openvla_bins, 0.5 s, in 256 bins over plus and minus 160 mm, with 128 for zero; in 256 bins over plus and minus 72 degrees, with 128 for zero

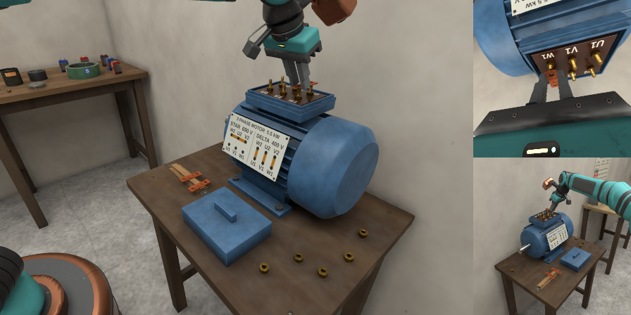R 142 -171 600, 36 60 71, -65 -39 66, 21. Base. Camera 489, -1 -86 -52

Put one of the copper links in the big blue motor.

129 136 134 128 128 128 0 128 128 128
